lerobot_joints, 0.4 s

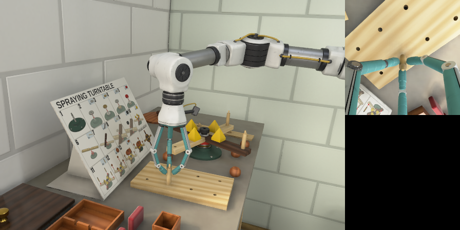R joints 100 -3 -103 56 -79 82 123, 589 167 868, 0 0 -100, -42 91 0, 16, tips 0 -13 200, 13 8 199, -13 7 199. Torso joints 290. Base. Camera 324 855 1270, 34 -89 -30, -93 -37 5
{"j1.pos": 99.8, "j2.pos": -2.9, "j3.pos": -102.5, "j4.pos": 56.5, "j5.pos": -79.0, "j6.pos": 82.0, "j7.pos": 123.2, "grip.pos": 9, "thumb_x.pos": 0.0, "thumb_y.pos": -13.1, "thumb_z.pos": 199.8, "index_x.pos": 12.9, "index_y.pos": 7.9, "index_z.pos": 199.3, "middle_x.pos": -12.8, "middle_y.pos": 7.1, "middle_z.pos": 199.4, "t1.pos": 290.1, "forward.pos": 0.0, "left.pos": 0.0, "turn_left.pos": 0.0}

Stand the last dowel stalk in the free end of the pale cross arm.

{"j1.pos": 99.8, "j2.pos": -2.9, "j3.pos": -102.5, "j4.pos": 56.5, "j5.pos": -79.0, "j6.pos": 82.0, "j7.pos": 123.2, "grip.pos": 0, "thumb_x.pos": 0.0, "thumb_y.pos": -7.5, "thumb_z.pos": 199.0, "index_x.pos": 7.5, "index_y.pos": 4.5, "index_z.pos": 198.5, "middle_x.pos": -7.3, "middle_y.pos": 4.4, "middle_z.pos": 198.6, "t1.pos": 290.1, "forward.pos": 0.0, "left.pos": -0.1, "turn_left.pos": 0.0}
